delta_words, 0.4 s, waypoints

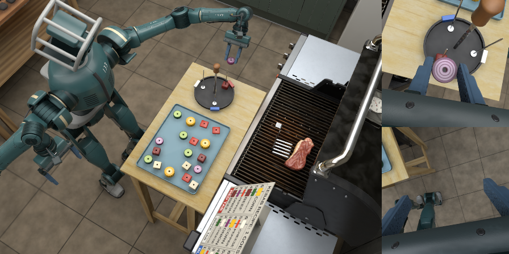R -446 1168 484, 24 96 -17, -56 -1 -83, 110. L 183 1269 1069, -23 82 -52, -91 0 41, 37. Base. Camera 1453, 0 87 49, 100 0 0

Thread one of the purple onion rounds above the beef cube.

R right 0 L left 14 down 3 near 32 tipaway 0 close 5 B500500500
